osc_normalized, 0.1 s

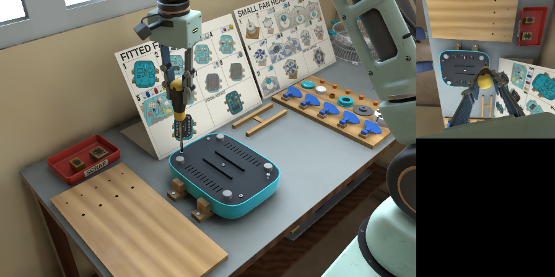R 581 -51 1019, 0 0 -100, 97 26 0, 31. Base. Camera -25 461 1469, 57 -57 -59, -71 -70 -1

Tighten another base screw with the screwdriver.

[0.000, 0.000, 0.000, 0.000, 0.000, 0.000, 0.68, 0.000, 0.000, 0.000]
